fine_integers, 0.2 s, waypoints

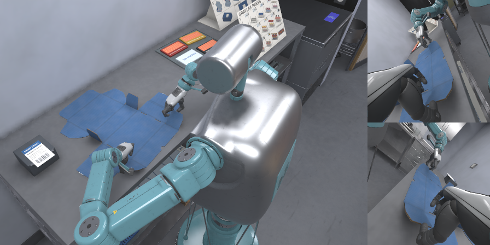R 390 -146 43, 5 11 -99, 34 93 12, 31, tips 15 15 107, 16 77 108, 6 43 74. L 391 172 42, 5 -11 -99, -33 94 -12, 31, tips 15 -14 107, 16 -77 107, 6 -44 74. Base. Camera -160 666 1040, 35 -58 -73, -85 -53 2
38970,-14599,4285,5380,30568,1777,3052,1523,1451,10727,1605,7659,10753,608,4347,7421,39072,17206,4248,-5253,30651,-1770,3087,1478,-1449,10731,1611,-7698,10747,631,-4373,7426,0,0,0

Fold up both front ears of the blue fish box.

39138,-10371,6692,6729,30235,2584,2519,1838,2033,10501,1654,7671,10764,609,4348,7432,39318,12972,6734,-6603,30251,-2515,2536,1777,-2015,10556,1566,-7703,10750,633,-4387,7430,0,8,-1
